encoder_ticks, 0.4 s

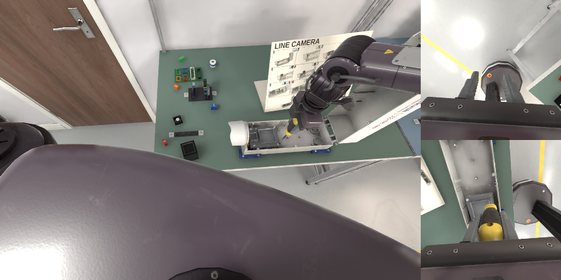R joints 103 29 -123 97 -62 8 46, 485 -144 1051, 0 0 -100, -94 -35 0, 31. L joints 67 136 -101 121 -58 1 -47, 108 539 1054, -1 0 -100, 87 -50 0, 44. Torso joints 913. Base. Head 20 66. Camera 110 23 1600, 38 14 -91, 34 -94 0
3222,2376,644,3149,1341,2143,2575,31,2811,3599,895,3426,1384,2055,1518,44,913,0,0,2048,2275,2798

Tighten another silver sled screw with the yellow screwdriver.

3266,2362,580,3168,1398,2167,2013,0,2811,3598,893,3426,1385,2054,1517,44,914,0,0,2048,2275,2798
